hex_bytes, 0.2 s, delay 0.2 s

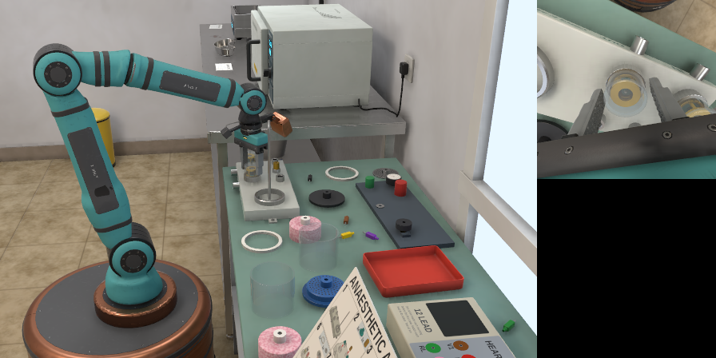R -60 773 1795, 0 100 0, -67 0 74, 59. Base. Camera 849, 0 41 91, 100 1 0

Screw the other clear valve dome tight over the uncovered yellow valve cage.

7FC8037FF7FC7FA2C8767800800800
